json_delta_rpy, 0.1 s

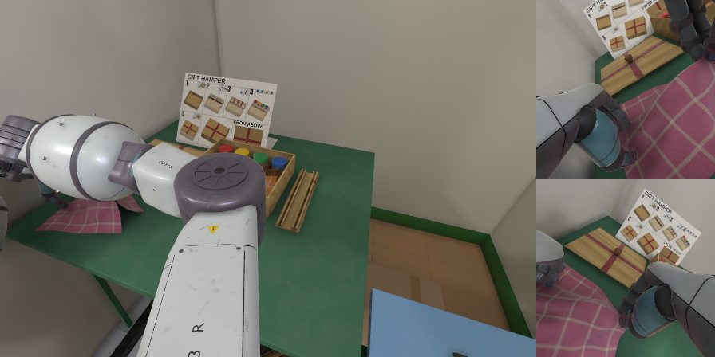R 716 387 906, 1 -1 -100, 99 -10 1, 0, tips 21 52 151, 29 67 154, 6 64 152. L 721 564 836, 3 -1 -100, -100 5 -3, 37, tips 21 -29 153, 30 -86 155, 6 -87 155. Base. Camera 312 -190 1376, 77 22 -60, 29 -96 1

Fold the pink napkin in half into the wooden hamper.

{"left": {"position": {"x": 0.2, "y": -1.0, "z": -1.6}, "rotation": {"roll": 0.1, "pitch": 0.2, "yaw": 0.0}}}
